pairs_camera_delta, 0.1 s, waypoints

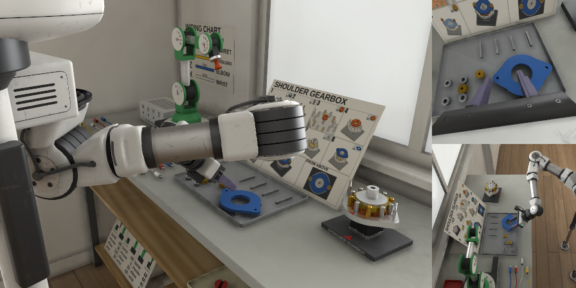R 24 103 1065, 59 52 62, 57 28 -78, 54. Base. Camera 538, 0 -93 -36

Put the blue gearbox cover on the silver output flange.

position x=-2 y=+3 z=+3 rotation rx=+0.1 ry=-0.2 rz=+0.0 | base forward=+0 left=+0 turn_left=+0.0
